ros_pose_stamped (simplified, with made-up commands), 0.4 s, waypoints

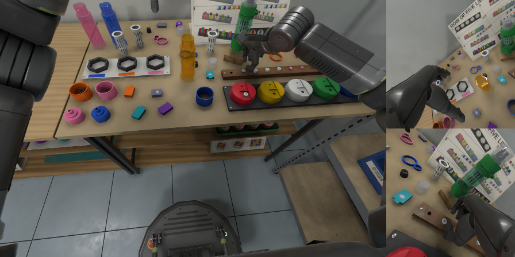R 634 -264 844, 6 0 -100, 100 -1 6, 12, tips 17 28 107, 17 66 108, 6 44 74, -10 40 66, -22 39 59. L 604 26 1078, 0 0 -100, -100 0 0, 96, tips 15 12 123, 21 -106 124, 4 -106 125, -13 -107 122, -28 -104 102. Base. Camera 160 -10 1232, 50 -7 -86, -10 -99 2
right_pose: {position: {x: 0.6340, y: -0.2643, z: 0.8444}, orientation: {x: 0.709, y: 0.705, z: 0.022, w: 0.023}}
right_gripper: {position: 0.0119}
right_thumb: {thumb_x: 0.0170, thumb_y: 0.0279, thumb_z: 0.1065}
right_index: {index_x: 0.0173, index_y: 0.0658, index_z: 0.1079}
right_middle: {middle_x: 0.0064, middle_y: 0.0437, middle_z: 0.0740}
right_ring: {ring_x: -0.0102, ring_y: 0.0404, ring_z: 0.0659}
right_little: {little_x: -0.0216, little_y: 0.0391, little_z: 0.0591}
left_pose: {position: {x: 0.6041, y: 0.0262, z: 1.0775}, orientation: {x: -0.707, y: 0.707, z: 0.001, w: 0.000}}
left_gripper: {position: 0.0960}
left_thumb: {thumb_x: 0.0150, thumb_y: 0.0120, thumb_z: 0.1231}
left_index: {index_x: 0.0211, index_y: -0.1056, index_z: 0.1242}
left_middle: {middle_x: 0.0040, middle_y: -0.1062, middle_z: 0.1253}
left_ring: {ring_x: -0.0126, ring_y: -0.1069, ring_z: 0.1215}
left_little: {little_x: -0.0282, little_y: -0.1044, little_z: 0.1022}
base: {forward: 0.0000, left: 0.0000, turn_left: 0.000}

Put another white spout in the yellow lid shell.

right_pose: {position: {x: 0.6344, y: -0.2643, z: 0.8126}, orientation: {x: 0.707, y: 0.706, z: 0.022, w: 0.021}}
right_thumb: {thumb_x: 0.0170, thumb_y: 0.0278, thumb_z: 0.1065}
right_index: {index_x: 0.0169, index_y: 0.0656, index_z: 0.1083}
right_middle: {middle_x: 0.0064, middle_y: 0.0437, middle_z: 0.0736}
right_ring: {ring_x: -0.0102, ring_y: 0.0407, ring_z: 0.0658}
right_little: {little_x: -0.0213, little_y: 0.0390, little_z: 0.0592}
left_pose: {position: {x: 0.6043, y: 0.0262, z: 1.0771}, orientation: {x: -0.707, y: 0.707, z: 0.001, w: 0.000}}
base: {forward: 0.0000, left: -0.0002, turn_left: 0.000}
